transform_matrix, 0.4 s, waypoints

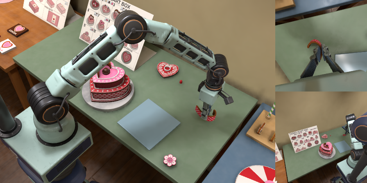R 520 -342 69, 1 0 -100, -100 -6 -1, 7. Base. Camera -253 -627 1074, 51 44 -74, 65 -76 -1
matrix: 0.058 -0.998 0.006 0.520 -0.998 -0.058 -0.002 -0.342 0.002 -0.005 -1.000 0.069; gripper: 0.007
base: 0.000 0.000 0.000

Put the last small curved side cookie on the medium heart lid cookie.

matrix: 0.413 -0.911 -0.002 0.478 -0.911 -0.413 -0.001 -0.212 0.000 0.002 -1.000 0.125; gripper: 0.008
